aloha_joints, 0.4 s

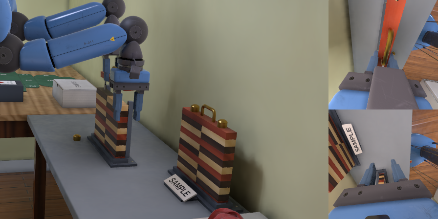R joints 10 11 99 0 -111 -99, 489 -285 198, -1 0 -100, -100 0 1, 44. L joints -20 23 90 1 -110 -68, 539 39 241, 4 -4 -100, -100 -2 -4, 30. Torso joints 831. Base. Camera 85 -1489 520, 38 90 -23, 93 -37 9
[-0.356, 0.394, 1.577, 0.026, -1.920, -1.190, 0.31, 0.170, 0.189, 1.737, 0.002, -1.931, -1.736, 0.47, 0.831, 0.000, 0.000, 0.000]

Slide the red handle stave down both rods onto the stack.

[-0.357, 0.359, 1.619, 0.040, -1.923, -1.192, 0.01, 0.170, 0.189, 1.736, 0.002, -1.930, -1.736, 0.47, 0.831, 0.000, 0.000, 0.000]
